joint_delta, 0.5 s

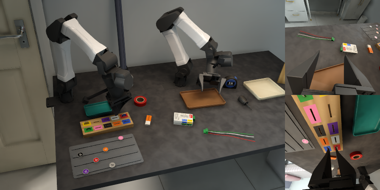R joints 40 2 115 51 76 -53, 286 -102 66, 0 32 -95, -100 -8 -3, 18. L joints -52 -30 154 39 36 112, 300 342 118, 75 -37 -56, -43 -90 2, 75. Camera 1180 -256 853, -76 23 -61, 27 96 3

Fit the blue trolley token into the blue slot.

R573532502436513571499
